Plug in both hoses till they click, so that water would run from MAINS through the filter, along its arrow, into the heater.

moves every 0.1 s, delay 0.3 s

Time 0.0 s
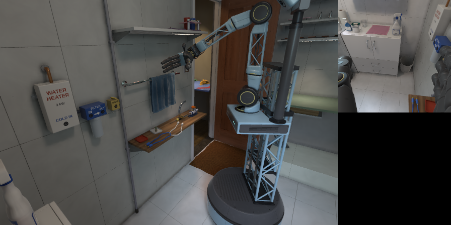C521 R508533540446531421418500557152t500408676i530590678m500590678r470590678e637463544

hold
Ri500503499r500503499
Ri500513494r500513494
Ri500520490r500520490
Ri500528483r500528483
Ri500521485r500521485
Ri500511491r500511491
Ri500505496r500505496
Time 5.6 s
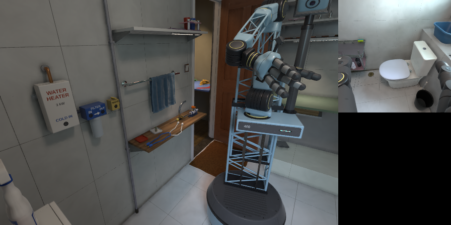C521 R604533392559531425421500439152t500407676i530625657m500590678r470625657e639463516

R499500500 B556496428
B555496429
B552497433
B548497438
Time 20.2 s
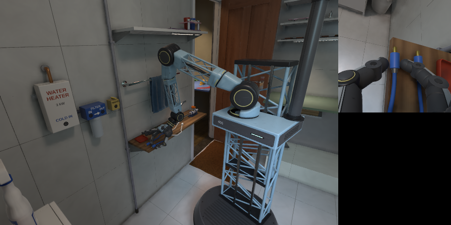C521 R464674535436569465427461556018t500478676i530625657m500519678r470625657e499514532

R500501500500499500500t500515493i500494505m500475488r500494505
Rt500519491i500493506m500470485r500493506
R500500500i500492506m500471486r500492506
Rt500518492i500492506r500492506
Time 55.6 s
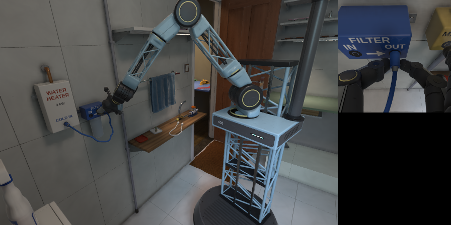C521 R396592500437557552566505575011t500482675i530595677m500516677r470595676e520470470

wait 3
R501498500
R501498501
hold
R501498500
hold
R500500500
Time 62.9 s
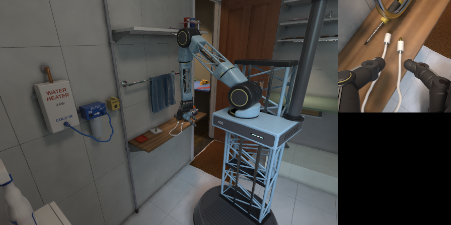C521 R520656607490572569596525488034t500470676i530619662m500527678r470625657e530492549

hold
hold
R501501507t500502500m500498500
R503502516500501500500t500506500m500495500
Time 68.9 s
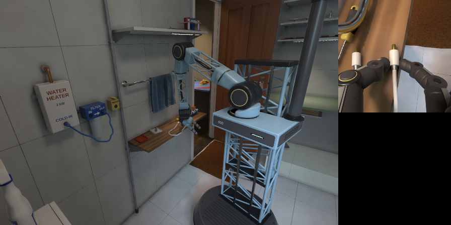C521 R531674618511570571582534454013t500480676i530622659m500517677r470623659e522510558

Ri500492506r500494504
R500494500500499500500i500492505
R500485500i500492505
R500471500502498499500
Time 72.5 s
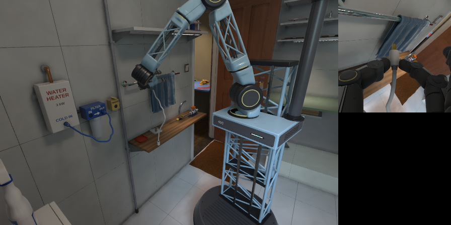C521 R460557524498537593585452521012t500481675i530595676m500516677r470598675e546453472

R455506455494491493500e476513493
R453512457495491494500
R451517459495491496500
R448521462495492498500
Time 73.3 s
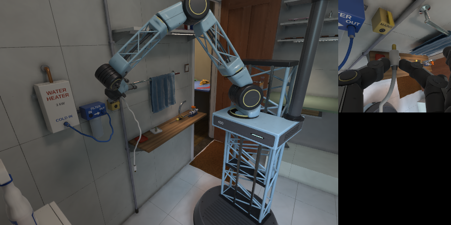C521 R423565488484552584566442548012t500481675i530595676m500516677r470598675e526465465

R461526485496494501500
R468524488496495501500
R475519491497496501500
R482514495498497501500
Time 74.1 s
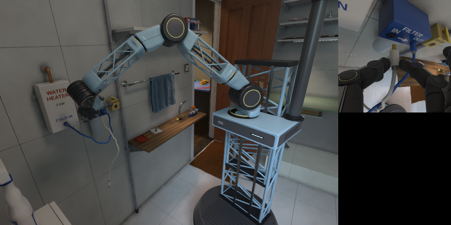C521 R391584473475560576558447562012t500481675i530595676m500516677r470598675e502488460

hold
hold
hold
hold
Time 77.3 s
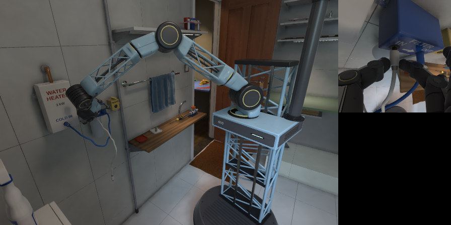C521 R385590482477562575558447562012t500481675i530595676m500517677r470598675e497494464

R493500511
R492500512
R492500514
R492500514
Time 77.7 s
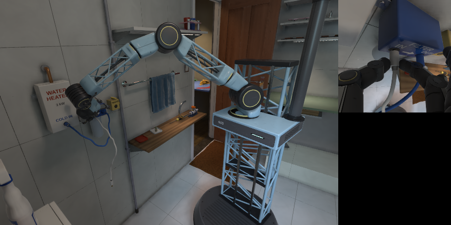C521 R384590483477563575558447562012t500481675i530595676m500517677r470598675e497494465

hold
R494498511
hold
R494498511
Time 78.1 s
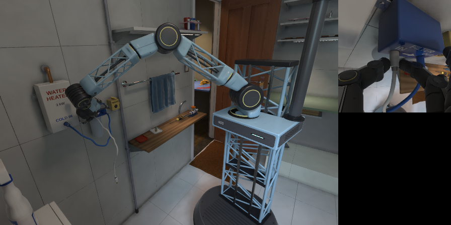C521 R383591484478563574558447562012t500481675i530595676m500516677r470598675e496495466

R494498510
R496498506
R499499503
R500499502
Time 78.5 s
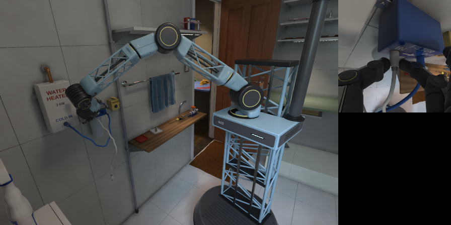C521 R384591484477563574558447562012t500481675i530595676m500516677r470598675e496495466

R500499502
hold
R499499501
hold
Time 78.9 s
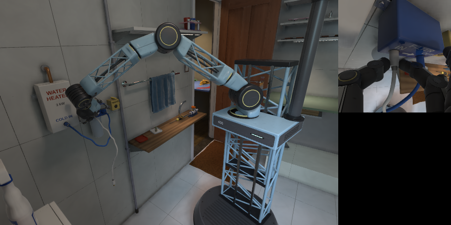C521 R384591484477562575558447562012t500481675i530595676m500516677r470598675e496494466

hold
hold
R501499499
R501499498
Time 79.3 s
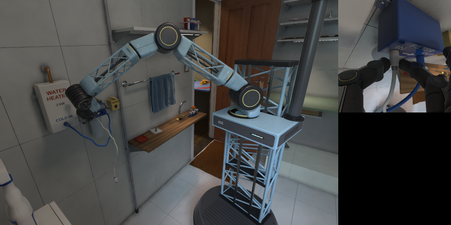C521 R384591484477562575558447562012t500481675i530595676m500516677r470598675e496495465

R501499499
hold
hold
hold
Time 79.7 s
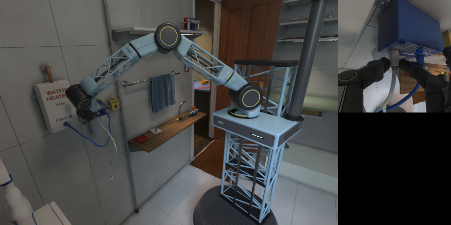C521 R384591484477562575558447562012t500481675i530595676m500516677r470598675e497494465

hold
hold
hold
Rt500513495m500480491r500499500
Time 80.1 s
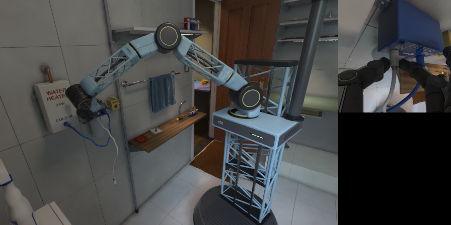C521 R384591484477562575558447562012t500481675i530595676m500516677r470598675e497494465

Rt500504499m500494498
Rt500499500m500501500r500501500
Rr500501500
Rt500499500
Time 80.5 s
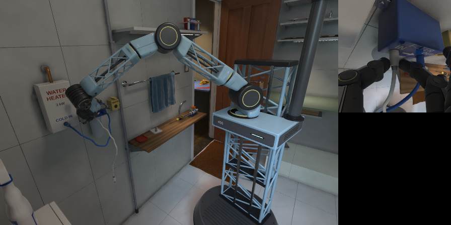C521 R384591484477562575558447562013t500480675i530595676m500516677r470597676e497494465

Rm500500499
Rt500497499m500502499
Rt500492500i500511494m500508500r500510494
Rt500489500i500517491m500512501r500515491
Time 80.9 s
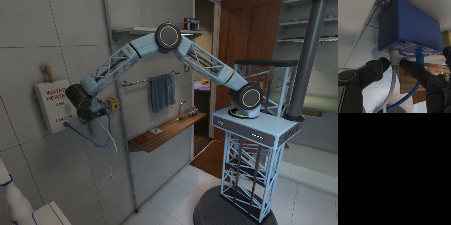C521 R384591484477562575558447562017t500478676i530595676m500519678r470598676e497494465

Rt500489500i500519488m500511501r500516490
Rt500493500i500516489r500515489
Ri500513490r500512490
Ri500509493r500509493
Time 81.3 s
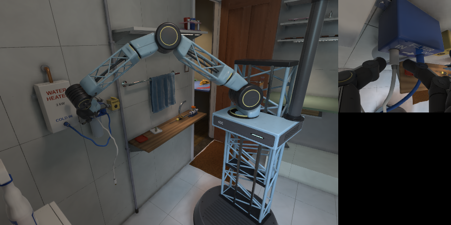C521 R384591484477562575558447562033t500470676i530607670m500527678r470609669e497494465

Ri500505496m500501500r500506496
Ri500503498
R501498498
R501495495
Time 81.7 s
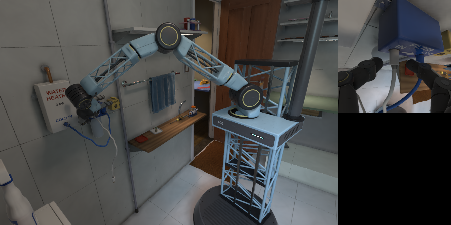C521 R384591484477562575558447562043t500466676i530622659m500532678r470624658e497494465

R501491491r500501499
R502488488i500501499
R506483484499502501500
R513480484496506502500r500502498
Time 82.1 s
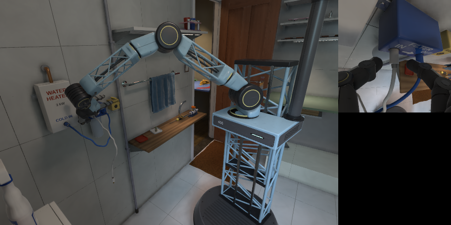C521 R384589482477562575558447562043t500465676i530624658m500532678r470623658e497494465

R527484491492512505500
R539492501488518508500i500502498
R543497508486521509500
R543500511486522510500
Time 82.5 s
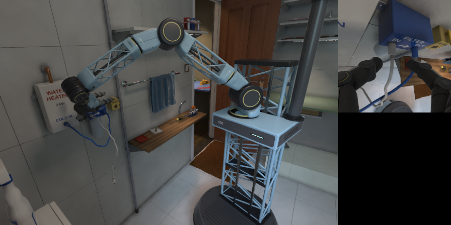C521 R391582476481566573566453559043t500465676i530623658m500532678r470623659e502488464

R543503513487522510500
R543505514488521511500
R541509514488521512500
R537512512488521513500
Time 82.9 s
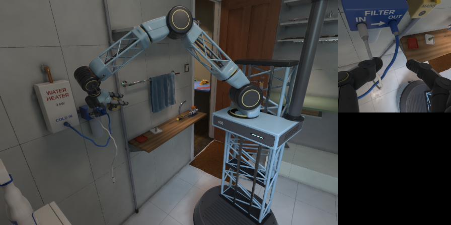C521 R409582480491577563587476542043t500465676i530623659m500532678r470623659e512476471

R532516511489520514500
R528520510489518515500
R523525507489517515500
R519528505489516515500r500503497
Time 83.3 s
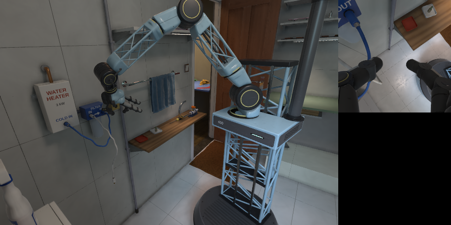C521 R424586484492585553598498519043t500465676i530623659m500532678r470623659e522468475

R515532504488515515500
R513535503487514515500
R509539502486513515500
R505542500485512514500
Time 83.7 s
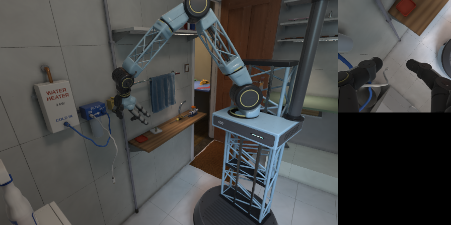C521 R433598487483589541597522492043t500465676i530623659m500532678r470623659e530462477

R501545499483512512500
R499548499481511511500
R496551498479511510500
R494552497478511508500
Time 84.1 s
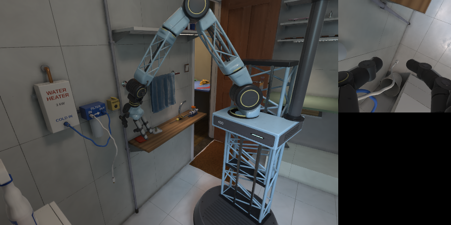C521 R436616487470592527586538467043t500465676i530623659m500532678r470622659e530462477

R493553497477511506500
R492553498476511505500
R492552499475512504500e463542545
R493550498476512503500e467546549
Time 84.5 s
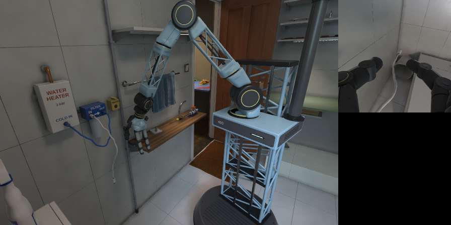C521 R433638486461592504573534441043t500465676i530623659m500532678r470622659e518471477

R494544497479510501500e475544552
R495535499482508500500e483539549
R496524499488506501500e488529530
R497517499494504502500
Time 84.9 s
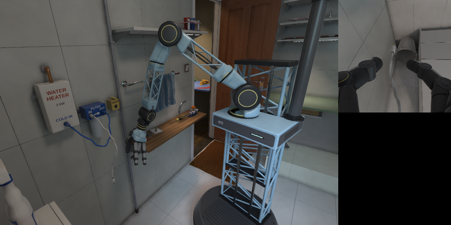C521 R430662484455587478557509419043t500465676i530623659m500532678r470622659e500493498

R498509499498502502500
hold
R500500500500500500500
hold
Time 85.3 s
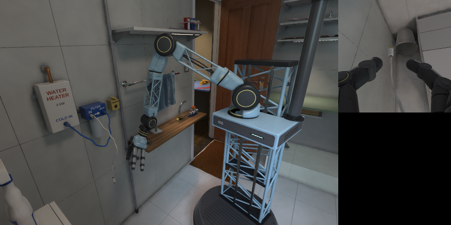C521 R429670483452583471551500414043t500465676i530623659m500532678r470622659e495502505

R499501499t500501500i500502498m500498500r500502498
R496506498t500501500m500499500
R491513496501500501500t500505499i500501499m500491498r500501499
R486521494t500501500i500503498m500499500r500503497
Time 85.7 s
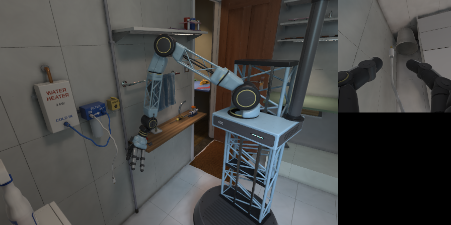C521 R429670483452583471551500414043t500465676i530623659m500532678r470622659e495502505

R482527491502500501500t500501500m500499500
R480529491502500502500t500508498i500500499m500489497r500501499
R479528490502500502500t500500501i500502499m500500501r500504496
R477525488t500502500i500501499m500498500r500504496
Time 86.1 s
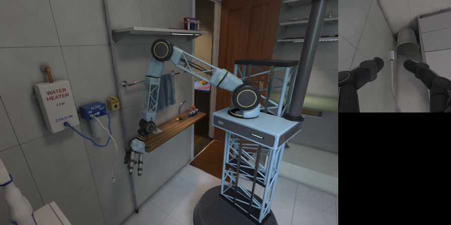C521 R423678481451583472552502414037t500468675i530623658m500528678r470621660e489510501

R475521487502501501500t500498501i500502499m500506502
R477514488r500503497
R481507488501500501500
R485502492r500503497
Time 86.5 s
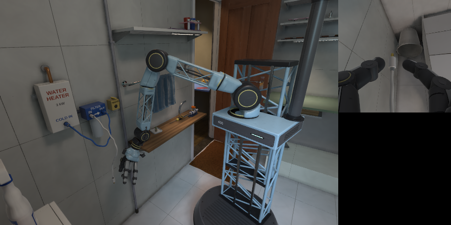C521 R414688476450582474552504414032t500470675i530624657m500525677r470620661e484520496

R488502493r500503497
R492501494r500503497
R495500497r500507494
R498500499
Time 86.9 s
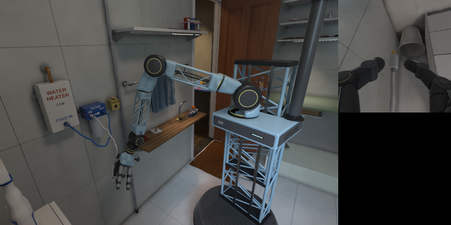C521 R406692472449582475551505414035t500469676i530625657m500528678r470618663e481526492

Rr500508493
Rr500503497
hold
Rt500501500m500498500
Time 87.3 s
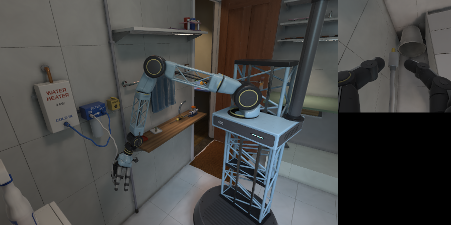C521 R404692471449582475551506414035t500469676i530625657m500528678r470623658e480527491

R499500499t500505500m500495500
R498500499m500495500
R497500500m500495500
R498499500500500501500t500504500m500495500
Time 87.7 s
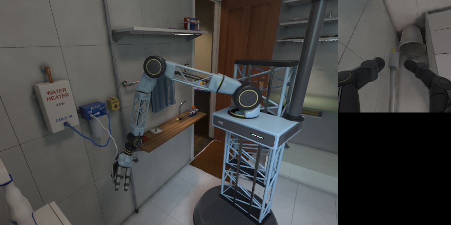C521 R404692471449582475551506414034t500470676i530625657m500528678r470625657e480527491

R499499500t500504500m500495500
Rt500504500m500495500
Rt500504500m500494500
Rt500504500m500494500
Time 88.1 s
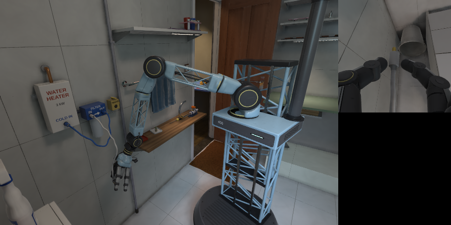C521 R403692470448582475551506414023t500475676i530625657m500521678r470625657e480527491

Rt500501500m500498499
Rt500507497i500498502m500488494r500496503
Rt500514494i500494505m500477489r500493506
Rt500519491i500491508m500471485r500493506
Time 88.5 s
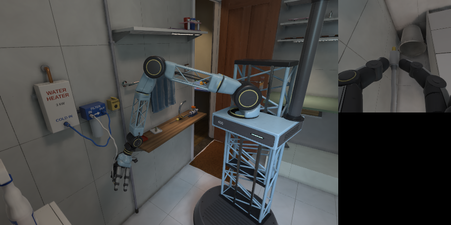C521 R403692471448582475551506414015t500478676i530625657m500517679r470625657e480527491

Rt500518492i500492506m500472486r500492506
Rt500518492i500492506m500471486r500492506
Rt500518493i500492506r500492506
R504495502502498500500i500492505r500492505
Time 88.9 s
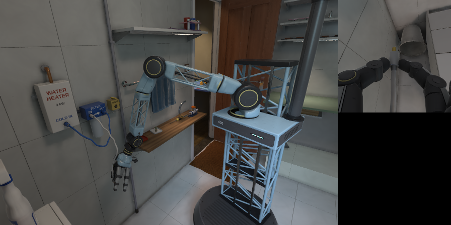C521 R403692471448582475551506414012t500480675i530618663m500516677r470618662e480527491

R509490504505496499500i500492505r500492505
R516482506510493499500r500492505
R522476509513490498500i500493504r500492505
R528469511514486496500r500493504
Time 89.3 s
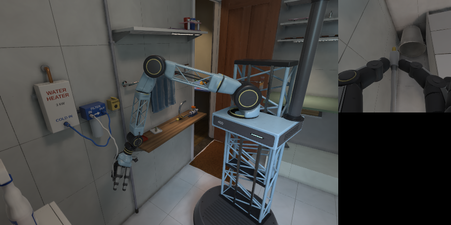C521 R404690471449582476553508416012t500480675i530608670m500515677r470608669e480526490

R531465514514484495500
R528464515513484494500i500497501
R523465512511485494500
R518466512511486494500i500497501r500499500
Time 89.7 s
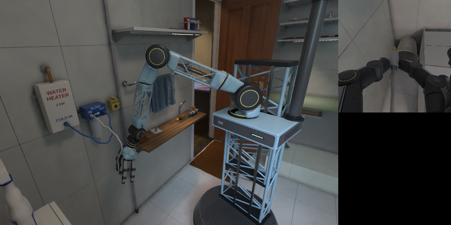C521 R416677477457589484569522431012t500480675i530600674m500515677r470599675e488508483

R515466511511486495500i500496502e527474551
R513464511511485496500r500498500e527476544
R513461511513484496500r500497501e528475530
R512457511516483497500e529472515
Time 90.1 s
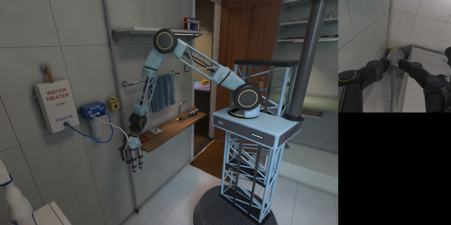C521 R424664481465593491582526449012t500480675i530598675m500515677r470597675e496497492

R511454511518482498500e528469499
R509453512519482499500e527467485
R508453512520483499500e527468476
R507453511522483500500e528470471
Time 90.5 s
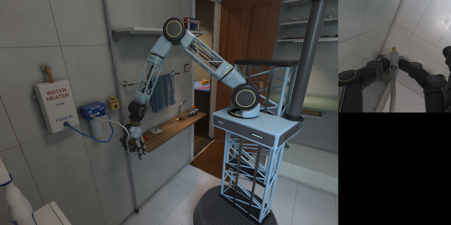C521 R430644487470595506593531481012t500480675i530595677m500515677r470595676e510481502

R505453512523483501500
R503453513523483502500
R502454514523483502500
R501454515523483503500
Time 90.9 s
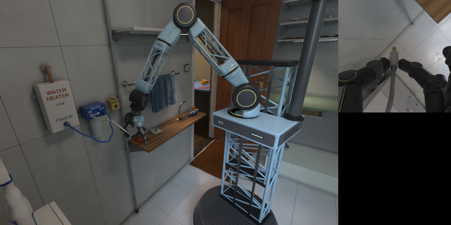C521 R433624493465590527594532516012t500480675i530595677m500515677r470594676e523468492

R498456516523484503500
R494458519522484502500
R486461524521484502500
R480465528519485502500
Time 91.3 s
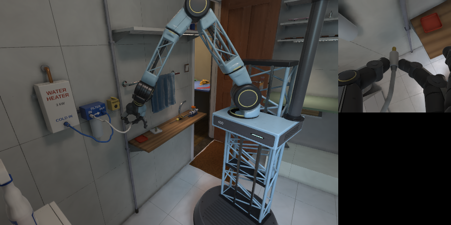C521 R434604500452576544584524549012t500480675i530595677m500515677r470594676e535459483

R478474528516487502500
R478482523512490501500e497502508
R483489517508494501500
R489493512505496501500
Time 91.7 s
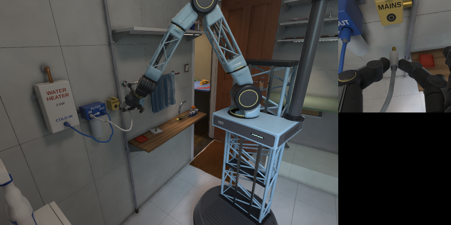C521 R427590510441563551571510569012t500480675i530595677m500515677r470594676e539457482

R495496505
hold
R500500500
hold
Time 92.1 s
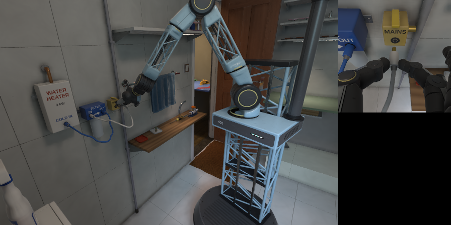C521 R420585516436556552565503576012t500480675i530595677m500515677r470594676e538457485

R500501501
R494507506500500499500
R488513512499500498500
R487514512
R492509509
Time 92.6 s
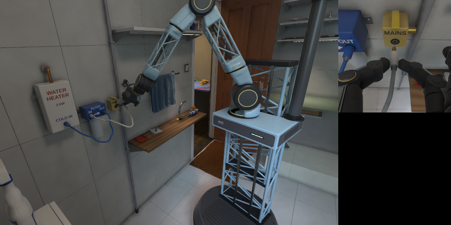C521 R420585517436556552565503576012t500480675i530595677m500515677r470594676e538457485

R497504504
R499501501
hold
hold
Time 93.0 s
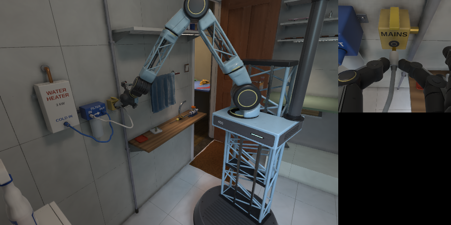C521 R415590521437558552565502576012t500480675i530595677m500515677r470594676e532461487

hold
hold
hold
R498500501499500499500
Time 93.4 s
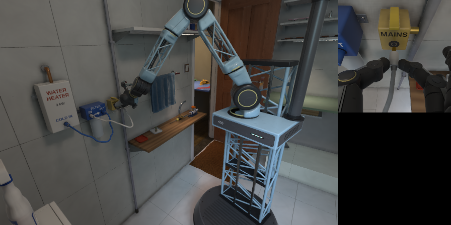C521 R415591521437558552565503576012t500480675i530595677m500515677r470594676e532461487

R496501503
R496501504500500500500
R496500504
R495499504
R495500504
